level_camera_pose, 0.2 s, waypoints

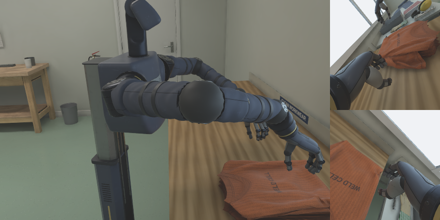R 403 477 740, 0 100 0, 100 0 -1, 44, tips 15 18 124, 21 76 126, 4 77 125, -13 76 122, -28 79 109. L 387 557 1122, 10 95 -29, -35 30 89, 43, tips 14 -18 124, 21 -77 125, 4 -76 125, -13 -76 122, -28 -79 110. Base. Camera 1490, -2 34 94, 100 4 0
R601619435500600500600500499044t500500500i500500500m500500500r500500500l500500500 L597639531510595471465530589043t500500500i500500500m500500500r500500500l500500500 B500500500

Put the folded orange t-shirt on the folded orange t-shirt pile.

R601619435499600500600501498044m500499500l500499500 L596648533507591458485542589043
